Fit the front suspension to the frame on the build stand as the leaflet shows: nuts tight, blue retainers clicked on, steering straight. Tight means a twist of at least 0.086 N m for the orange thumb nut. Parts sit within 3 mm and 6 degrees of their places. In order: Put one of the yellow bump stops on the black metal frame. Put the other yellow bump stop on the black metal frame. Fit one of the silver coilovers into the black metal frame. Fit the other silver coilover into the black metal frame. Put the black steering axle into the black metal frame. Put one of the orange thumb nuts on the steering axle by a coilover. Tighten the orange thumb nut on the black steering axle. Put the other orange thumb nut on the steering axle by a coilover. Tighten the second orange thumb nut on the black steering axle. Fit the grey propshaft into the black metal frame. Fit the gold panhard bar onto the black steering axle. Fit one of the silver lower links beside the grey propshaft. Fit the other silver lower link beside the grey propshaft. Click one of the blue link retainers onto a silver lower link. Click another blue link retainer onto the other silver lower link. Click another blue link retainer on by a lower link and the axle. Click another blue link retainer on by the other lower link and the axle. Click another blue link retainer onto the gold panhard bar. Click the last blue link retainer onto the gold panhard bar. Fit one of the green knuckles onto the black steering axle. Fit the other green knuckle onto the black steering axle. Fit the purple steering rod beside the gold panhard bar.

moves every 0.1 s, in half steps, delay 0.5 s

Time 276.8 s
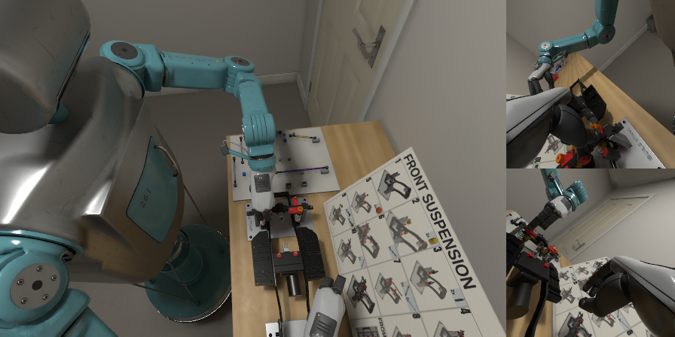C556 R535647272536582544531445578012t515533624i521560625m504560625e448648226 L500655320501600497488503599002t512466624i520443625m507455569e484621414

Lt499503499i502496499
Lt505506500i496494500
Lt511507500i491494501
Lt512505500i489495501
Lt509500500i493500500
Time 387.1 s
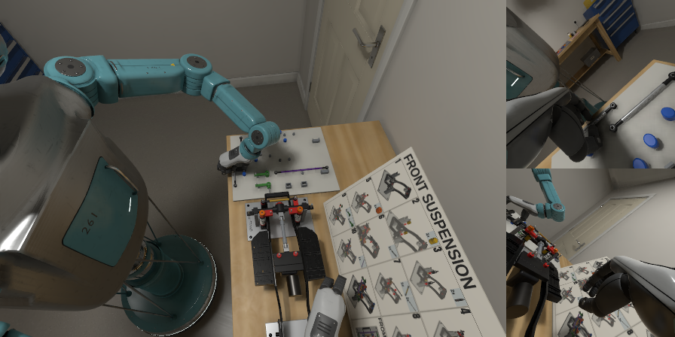C556 R535647272536582544531445578012t515533624i521560625m504560625e445638227 L477683369500600500600500509004t518466606i518439608m506457574e453618413

L500504500i500503499
L500506500t501501499m500500497
L500504500i501503499
L500504500m500500497
Lm500500497
L500504500i500503499m500500497
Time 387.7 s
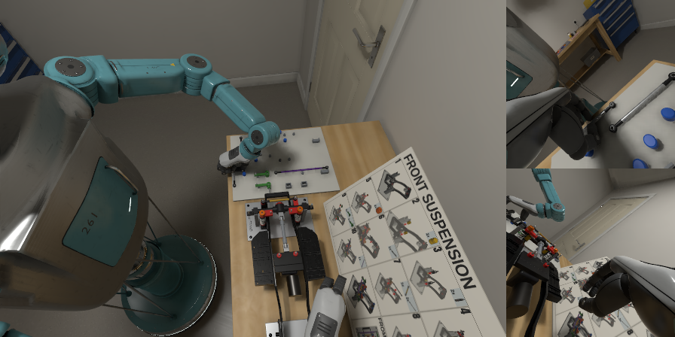C556 R535647272536582544531445578012t515533624i521560625m504560625e445638227 L477683369500600500600500509000t517462606i518439608m506457574e452618413

Lt500500501m500500497
hold
hold
hold
L500494500
L500488500
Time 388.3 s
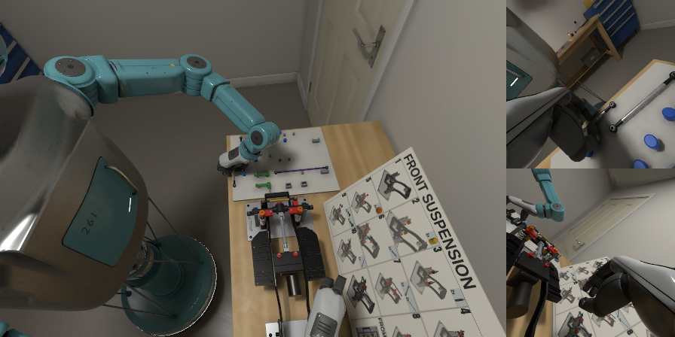C556 R535647272536582544531445578012t515533624i521560625m504560625e445638227 L476683369500600500600500509000t518463604i518440608m506457568e452618413

L503484501t500499500m500499499
L502482499i500502500
L500500500t500500501i500501501m500500507
Lt500498501i501504501
Lt500497501i501504500m500500507
L500500500i501505500
Lt500497501i500504500
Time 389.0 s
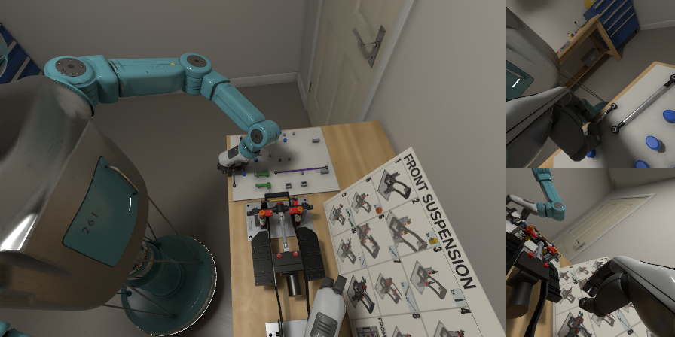C556 R535647272536582544531445578012t515533624i521560625m504560625e445638227 L476681369500600500600500509000t518463605i518442607m506457567e452617414

Lt500496500
Lt500501500i500500499
L500500500t500500499i500500499
L500498500t500501499i500499499
Lt500505500i499494500
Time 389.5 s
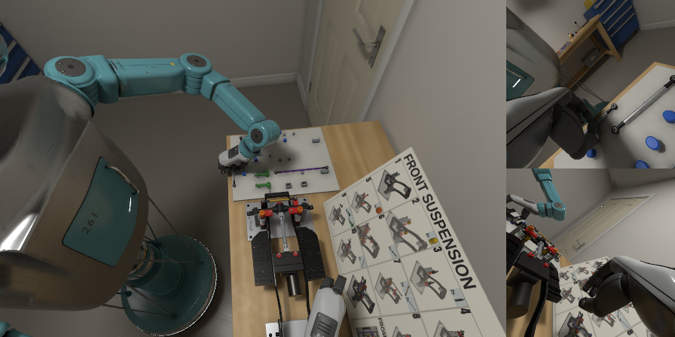C556 R535647272536582544531445578012t515533624i521560625m504560625e445638227 L476681369500600500600500509000t518460606i519447608m506456574e452617414

Lt500504500
Lt500504500
L500502500
L500504500
L500508500
L500508500
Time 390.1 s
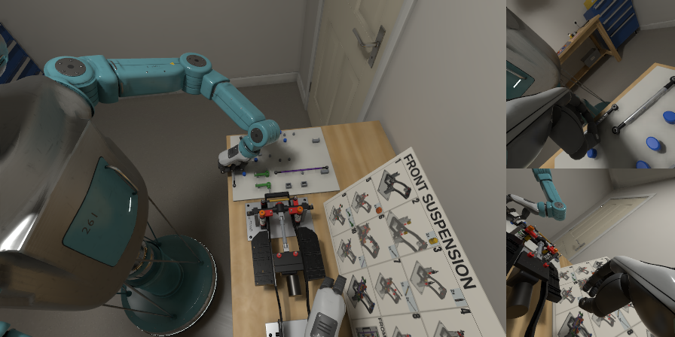C556 R535647272536582544531445578012t515533624i521560625m504560625e445638227 L476681369500600500600500509000t518461606i519446608m506456574e452617414

L500508500
L503504501
L504502500
L504500500
L504500500
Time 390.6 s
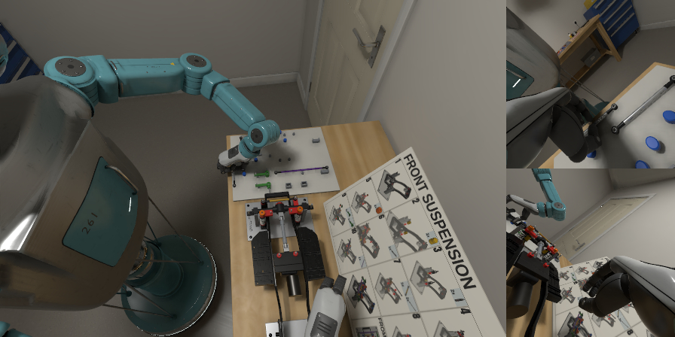C556 R535647272536582544531445578012t515533624i521560625m504560625e445638227 L476682369500600500600500509001t518465606i518441608m506456574e452617414

L504500500
L504500500
Li500499500
hold
hold
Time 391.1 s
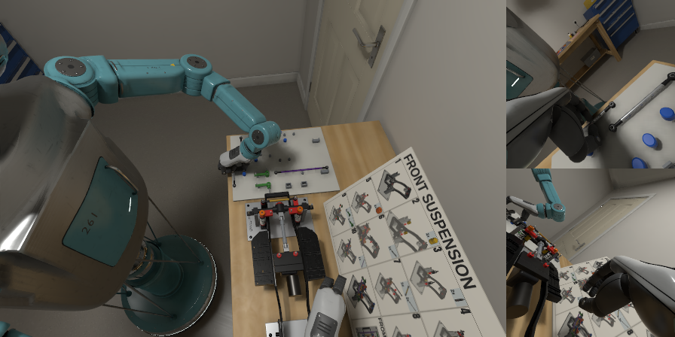C556 R535647272536582544531445578012t515533624i521560625m504560625e445638227 L477683369500600500600500509001t518465606i518441608m506456574e453618413

hold
Lt500499500i500501500
Lt500495500i500505500
hold
Li500505500
Li501505500
Lt500503500i500501500
L502504499t500501498i500502498m500500498
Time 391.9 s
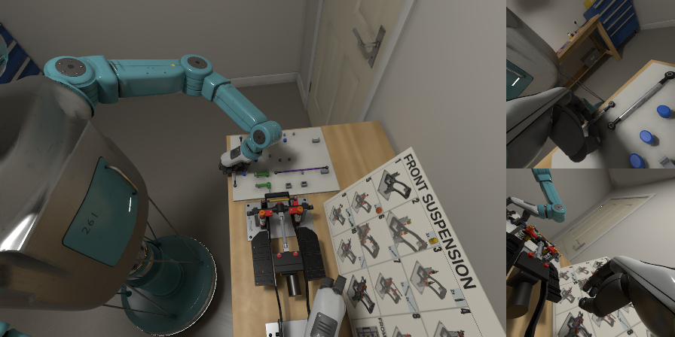C556 R535647272536582544531445578012t515533624i521560625m504560625e445638227 L478683369500600500600500509002t518465606i518441608m506456574e453618412

Lm500500497
L500504500t500497499i500503499m500500497
Lm500500497
Lm500500497
L501504502m500500497
L500506500m500500497
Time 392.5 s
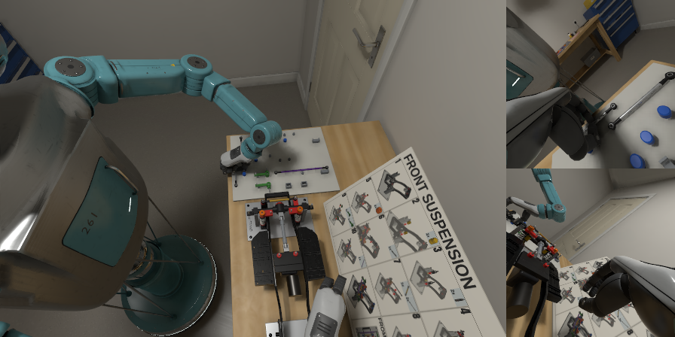C556 R535647272536582544531445578012t515533624i521560625m504560625e445638227 L478683369500600500600500509000t518463606i519446608m506456574e453618412

hold
hold
L500496500
L500490500
L501484502
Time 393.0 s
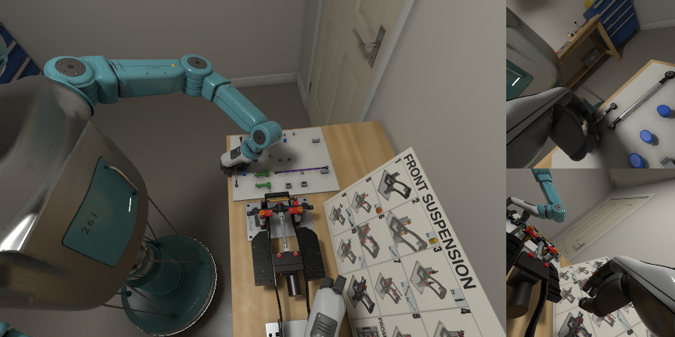C556 R535647271536582544531445578012t515533624i521560625m504560625e445638227 L478683369500600500600500509000t517462606i519446607m506456569e453618412

L500480500499500498500
L503472496499496498500
L506466493500488500500
L510462484503470501500
L517460474504454503500
L522462467504446503500
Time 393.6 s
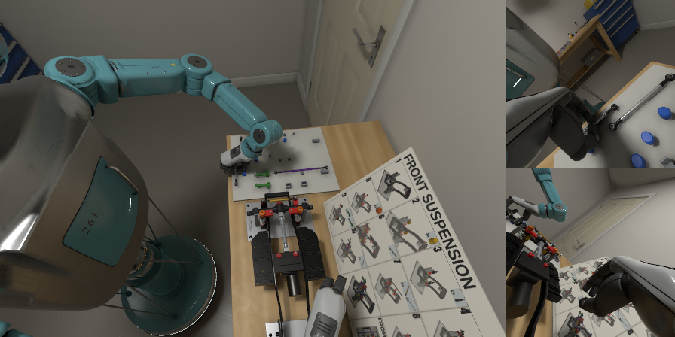C556 R535647272536582544531445578012t515533624i521560625m504560625e445638227 L478681370500600500600500509000t517462606i519446608m506456567e453617413

L525466464504444503500
L526468461504442503500
L528470460503444501500e504488500
L530472460501444502500e504486500
L530474460502444504500
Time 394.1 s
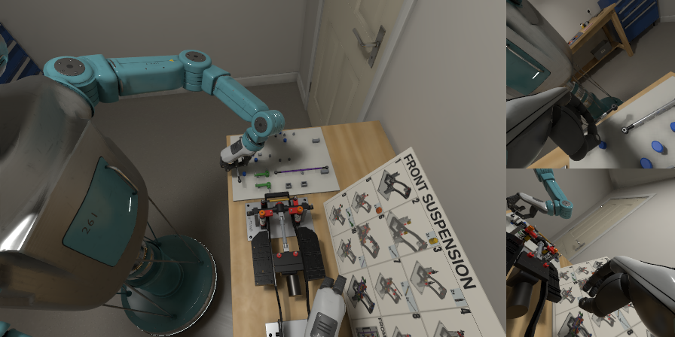C556 R535647272536582544531445578012t515533624i521560625m504560625e445638227 L480672366500600501596500529000t518462606i519446608m506456567e453615414

L529474458502444504500
L529476458502444504500i501503498m500500499
L529476458502444504500
L529478458502442504500
L531480459499442503500
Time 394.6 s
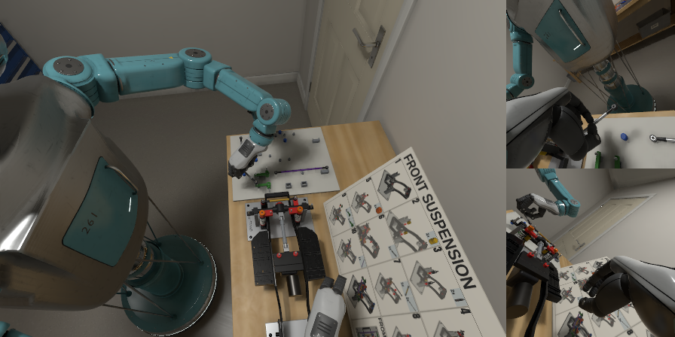C556 R535647272536582544531445578012t515533624i521560625m504560625e445638227 L487664356496600504569500572000t517462606i519446608m506456567e454612414

L531480459499444503500e504488503
L531480459499444503500
L531480457500444504500
L531482457497444504500
L529484458497444504500
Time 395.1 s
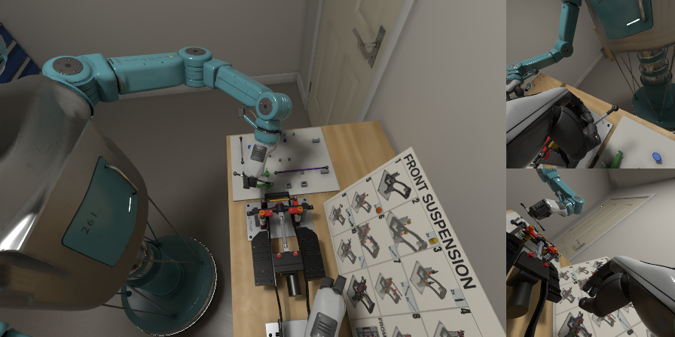C556 R535647272536582544531445578012t515533624i521560625m504560625e445638227 L494657345491600502524500597000t518462606i519446608m506456566e455611413

L530486460497442504500
L530486460497442504500
L527488459497444504500
L528488460497444504500
L528490460496442502500
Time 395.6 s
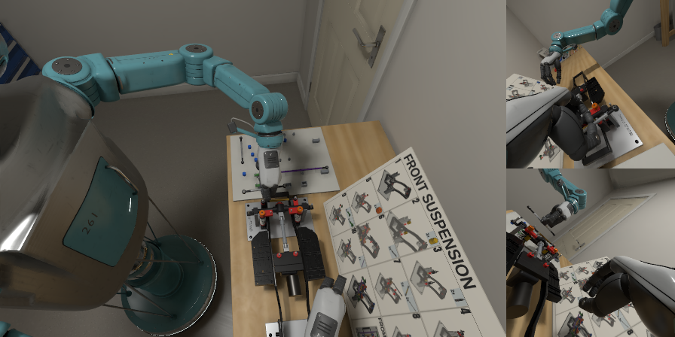C556 R535647272536582544531445578012t515533624i521560625m504560625e445638227 L503652333488599496473500596000t518462606i519446608m506456566e457608412

L528492460496442502500e519492465
L526494461496442502500e520494458
L525498464496442502500e521500450
L523504465496442502500
L522508467496444500500
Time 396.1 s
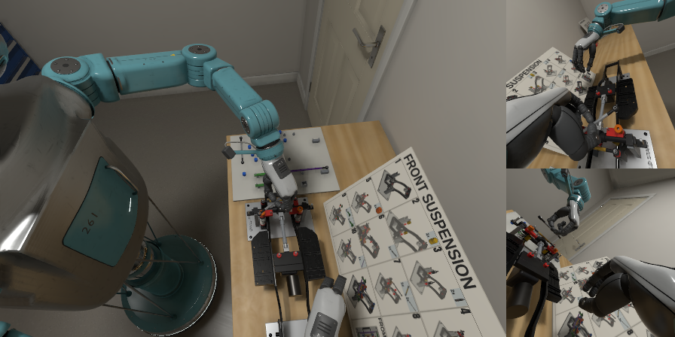C556 R535647272536582544531445578012t515533624i521560625m504560625e445638227 L510648322488599488429500571000t517462606i519446608m506456566e461606407

L516520473496452500500
L511530481497462499500
L506532490500478500500
L503528496
L499516498
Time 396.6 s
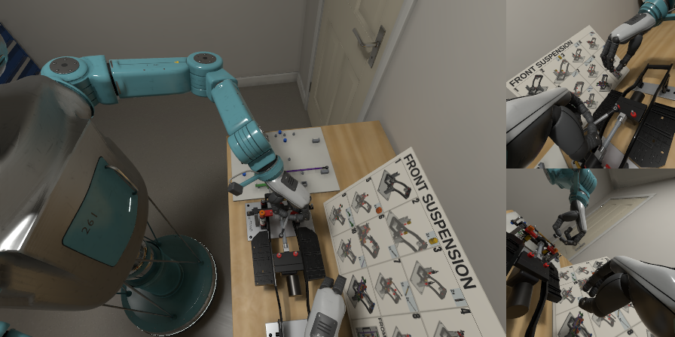C556 R535647272536582544531445578012t515533624i521560625m504560625e445638227 L517648312495598480403500525000t517462606i519446608m506456566e466606395

L500506500
hold
hold
hold
hold
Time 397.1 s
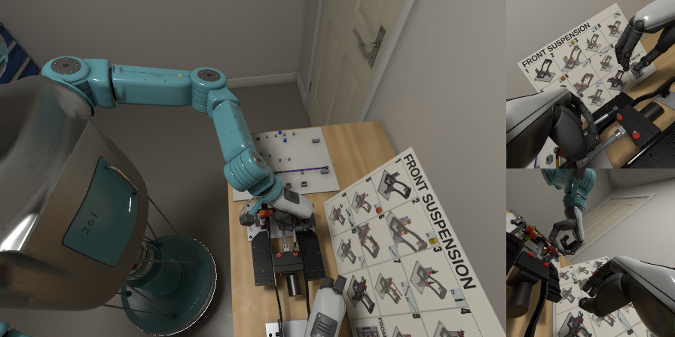C556 R535647272536582544531445578012t515533624i521560625m504560625e445638227 L520654307501597478400500498000t517462606i519446608m506456566e467610386

hold
L497502499504496500500
L497502499511492499500
L499502498509494500500
hold
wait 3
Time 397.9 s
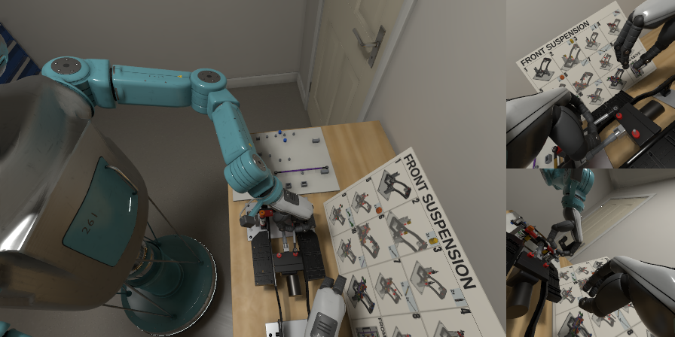C556 R535647272536582544531445578012t515533624i521560625m504560625e445638227 L520655307501598479400500497000t517462606i519446608m506456566e467611385

hold
hold
L500498500509494500500t501498499
L500496500518490500500
hold
L499500498
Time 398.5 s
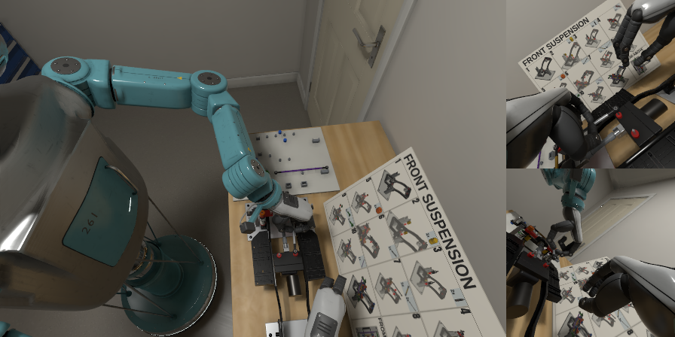C556 R535647272536582544531445578012t515533624i521560625m504560625e445638227 L520655307501598483400500494000t517462606i519446608m506456566e467610383

hold
hold
hold
L500500500
hold
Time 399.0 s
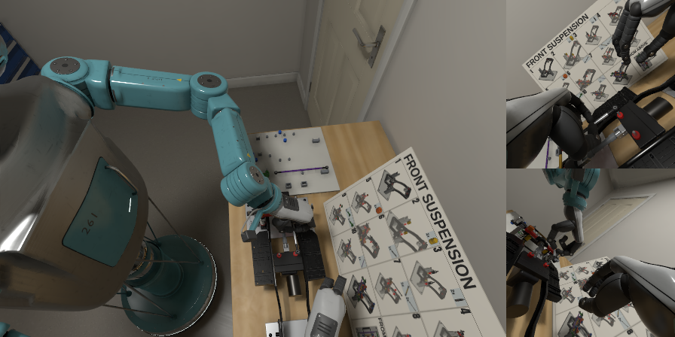C556 R535647271536582544531445578012t515533624i521560625m504560625e445638227 L520655307502600490401501490000t518462606i519447608m506456566e468609379

hold
L501502502491508500500e499500521
L501502502484514499500
L502502504487510500500
L500500500494504501500
hold
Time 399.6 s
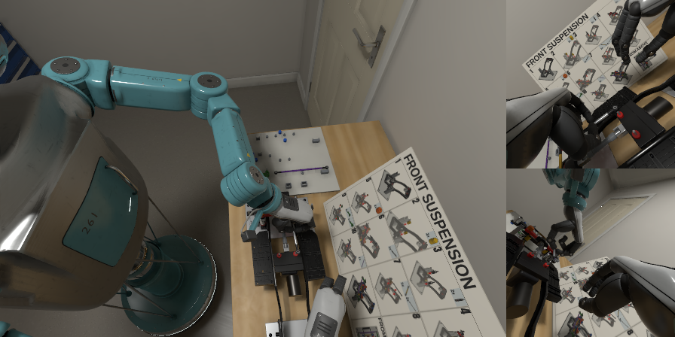C556 R535647272536582544531445578012t515533624i521560625m504560625e445638227 L520655308502600490401501490000t518462606i519447608m506456566e468609379

hold
hold
hold
hold
L500500500
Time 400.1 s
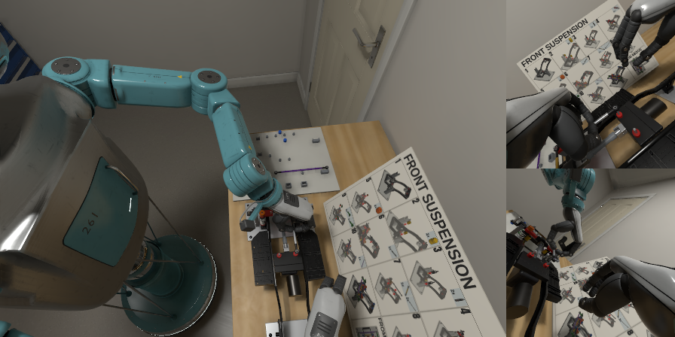C556 R535647272536582544531445578012t515533624i521560625m504560625e445638227 L520655307501598482400500497000t518462606i519447608m506456566e468610384

L499504503497502499500
L499506503496502500500
L501508502496502500500
L500508500
L500510500
L500510500
L500510500
L500510500
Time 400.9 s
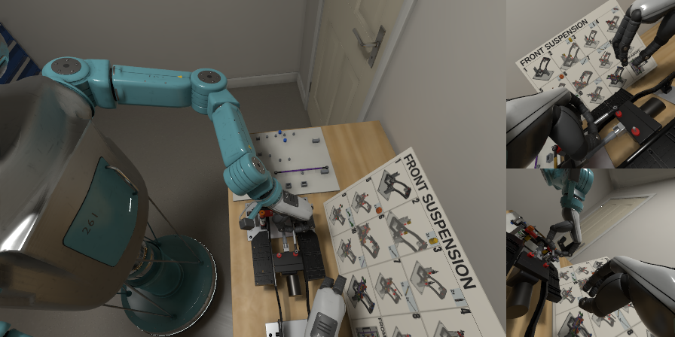C556 R535647272536582544531445578012t515533624i521560625m504560625e445638227 L520656308501598480400500498000t518462606i519447608m506456566e467610385

L500510500
L500512500
L500500500
hold
hold
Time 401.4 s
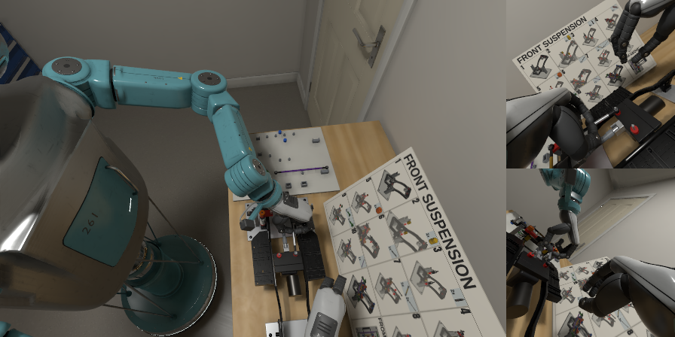C556 R535647272536582544531445578012t515533624i521560625m504560625e445638227 L520658308501598480400501498000t518462606i519447608m506456566e467612385

hold
hold
hold
L500498500
hold
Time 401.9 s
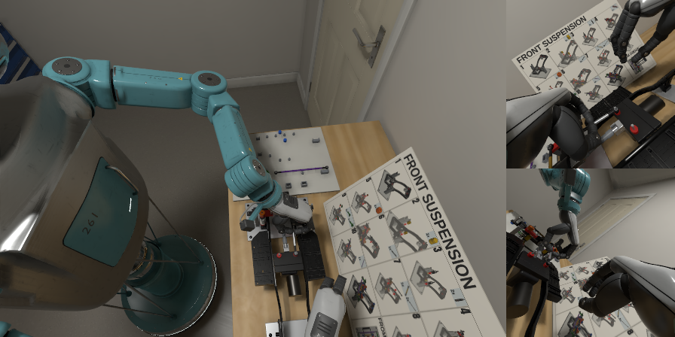C556 R535647272536582544531445578012t515533624i521560625m504560625e445638227 L520659307501598480400501498000t518462606i519447608m506456566e467612385

L502498499500502500500
hold
L502498499500502500500
hold
L500500500
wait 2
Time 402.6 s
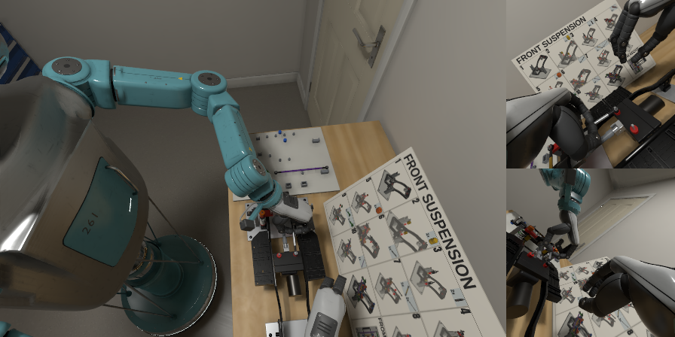C556 R535647272536582544531445578012t515533624i521560625m504560625e445638227 L520658307501598480400501499000t518462606i519447608m506456566e467612385

hold
hold
L500500500497500499500
L500502500496500500500
L501502502496502500500
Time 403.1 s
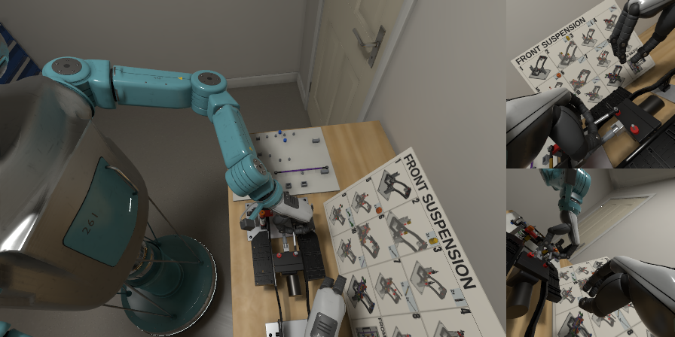C556 R535647272536582544531445578012t515533624i521560625m504560625e445638227 L520658307501598480400501499000t518462606i519447608m506456566e467612385

L501504502496502500500
L500504500496500500500
L500504500494500501500
L500504500493500499500
hold
L500502500496500500500
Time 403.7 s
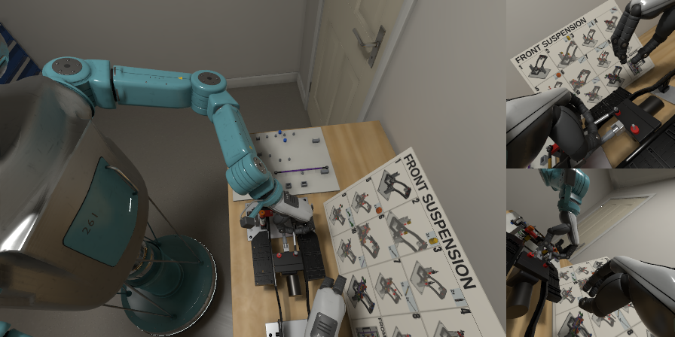C556 R535647272536582544531445578012t515533624i521560625m504560625e445638227 L520659308501597477400501500000t518462606i519447608m506456566e466612386

L500504500494500501500
hold
hold
hold
hold
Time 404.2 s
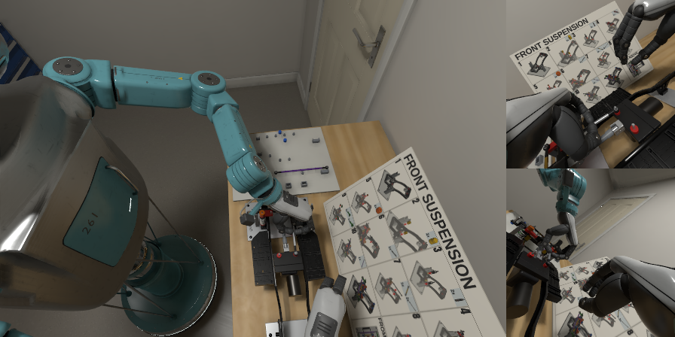C556 R535647272536582544531445578012t515533624i521560625m504560625e445638227 L520659307501596473400501500000t518462606i519447608m506456566e465614388

hold
hold
Lt500499499i500502499
Lt500500501i500501500
Lt500501500i500499500
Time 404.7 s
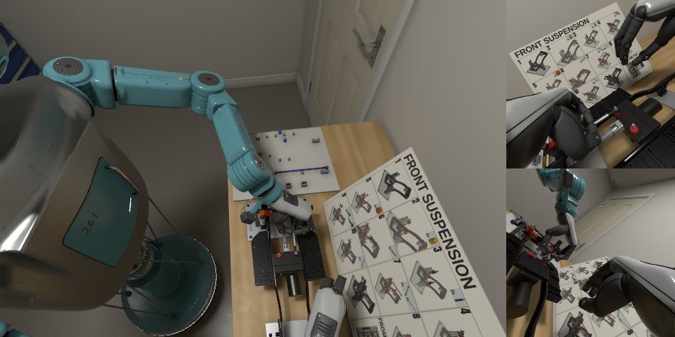C556 R535647272536582544531445578012t515533624i521560625m504560625e445638227 L520660307501595470400501500000t518462606i519447608m506456566e465615389

Lt500502500i500498500
Lt500503500i500497500
Lt500504500i500496500
Li499495500m500500504
Lm500500506
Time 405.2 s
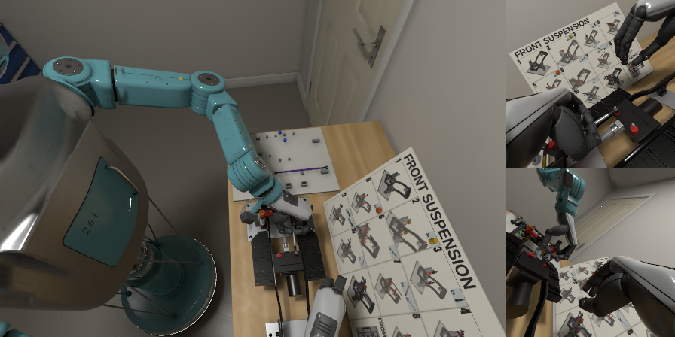C556 R535647272536582544531445578012t515533624i521560625m504560625e445638227 L520660307501595470400501500000t518463606i519447608m506456566e465615389

Li499497500m500500506
Lt499500500m500500504
hold
Lm500500502
L500494500
L500486500
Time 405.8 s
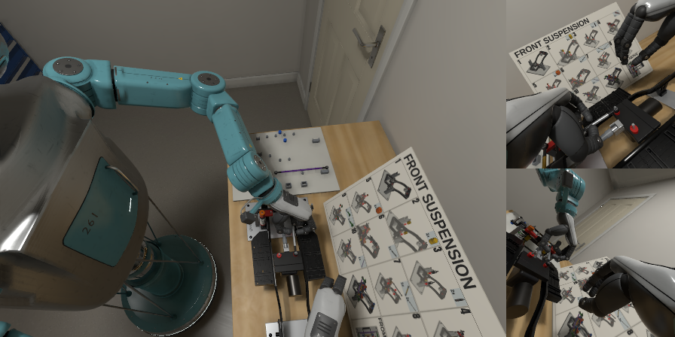C556 R535647272536582544531445578012t515533624i521560625m504560625e445638227 L520660307501595470400501500003t518467606i519441608m506456569e465615389

L497476508
L491470524502498499500
L480472547504498500500
L469482570507498501500e483480563
L462492589509498500500
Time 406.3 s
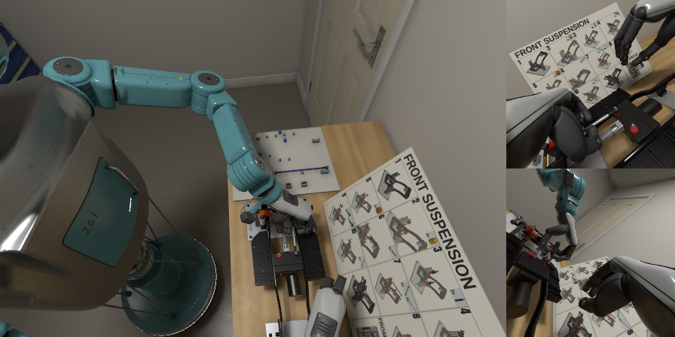C556 R535647272536582544531445578012t515533624i521560625m504560625e445638227 L520659307501595470400501500004t517467606i518439608m506457574e465615389

L457500597510498502500
L457506600510498502500
L456510603510498502500
L456512603510498502500e443486580
L457514602510498502500e438482576
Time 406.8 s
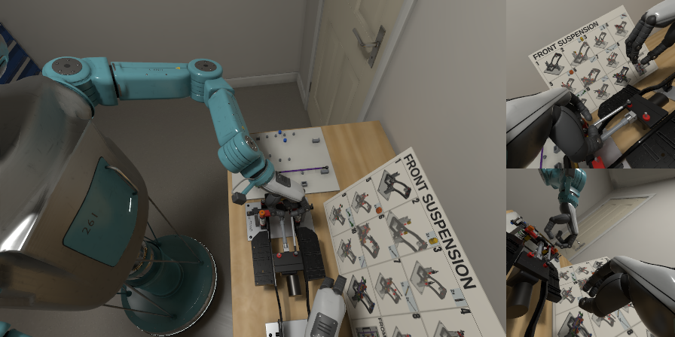C556 R535647272536582544531445578012t515533624i521560625m504560625e445638227 L515653319502596474400501498004t517467606i518439608m506457574e463611398

L457516600510496502500e434482571
L457518600510496502500e428482567
L457520600510498502500
L457520600510498502500
L457522600510498502500
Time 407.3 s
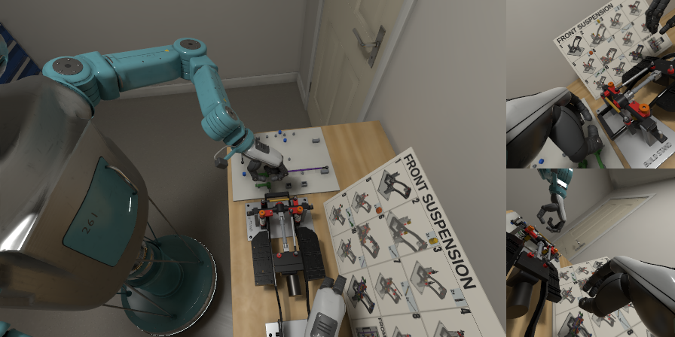C556 R535647272536582544531445578012t515533624i521560625m504560625e445638227 L504655346502598482400501497004t517467606i518439608m506457574e451609420

L458524599509498500500
L460528594509498500500
L461532587508496503500
L468534573508498503500
L476536558507498501500
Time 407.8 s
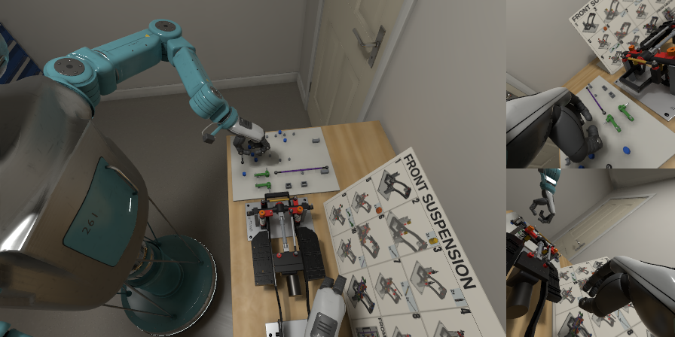C556 R535647272536582544531445578012t515533624i521560625m504560625e445638227 L493660373501600490400501494004t517467606i518439608m506457574e431604437

L486536535
L493534514
L499522503
L500510500
hold
